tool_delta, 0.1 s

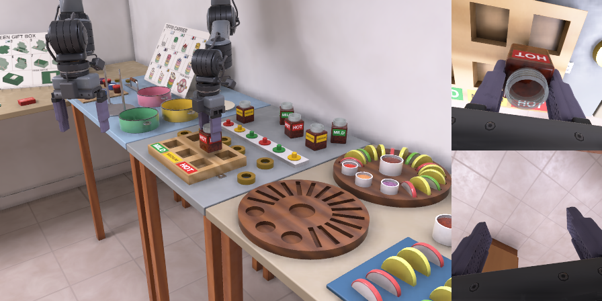R -349 364 954, 2 100 -5, 98 -2 -18, 94. L -59 474 1147, 0 100 0, 55 0 -83, 50. Base. Camera 573, -1 42 91, 100 3 0

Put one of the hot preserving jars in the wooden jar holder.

R500500500 L461520499500500499490 B500500500
